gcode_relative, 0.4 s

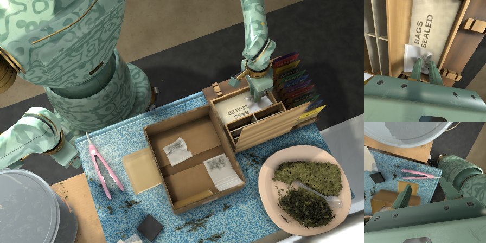R 394 -252 214, -6 0 -100, -100 -8 6, 72. L 607 277 40, 22 -9 -97, -89 39 -23, 19. Base. Camera 795 -219 1147, -25 23 -94, 72 69 -2

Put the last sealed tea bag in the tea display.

T2 G91 G1 X-0.5 Y0.6 Z12.4 A0.0 B0.0 C0.0 S21.7
